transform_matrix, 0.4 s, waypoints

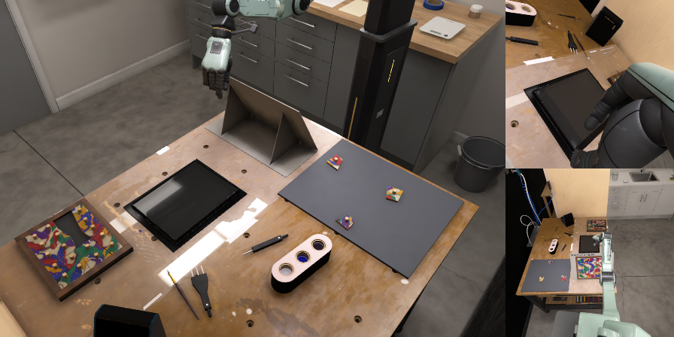R -39 817 271, -1 0 -100, -53 85 1, 17, tips 20 31 149, 20 81 150, 8 52 90, -13 49 80. Base. Camera -979 1507 1027, 54 -48 -69, -66 -75 0
matrix: -0.850 -0.527 -0.011 -0.039 -0.527 0.850 0.003 0.817 0.008 0.009 -1.000 0.271; gripper: 0.017; thumb: 0.020 0.031 0.149; index: 0.020 0.081 0.150; middle: 0.008 0.052 0.090; ring: -0.013 0.049 0.080
base: 0.000 0.000 0.000

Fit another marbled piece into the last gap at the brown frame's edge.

matrix: -0.845 -0.534 0.000 -0.049 -0.534 0.845 0.004 0.818 -0.002 0.003 -1.000 0.271; thumb: 0.019 0.030 0.149; index: 0.020 0.082 0.150; ring: -0.013 0.049 0.079
base: -0.073 -0.006 0.157
